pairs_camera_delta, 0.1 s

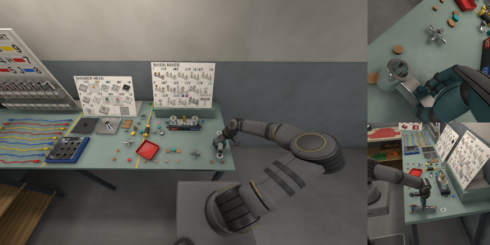R 232 156 773, 33 69 65, -92 8 38, 22, tips 13 22 104, 20 57 105, 5 57 104. Base. Head 0 50. Camera 1526, 0 -64 -77

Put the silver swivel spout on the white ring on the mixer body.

position x=+0 y=-8 z=-10 grip=-15 thumb thumb_x=+3 thumb_y=+28 thumb_z=-11 index index_x=-2 index_y=-15 index_z=-5 middle middle_x=+0 middle_y=-13 middle_z=-5 | base forward=+0 left=+0 turn_left=+0.0
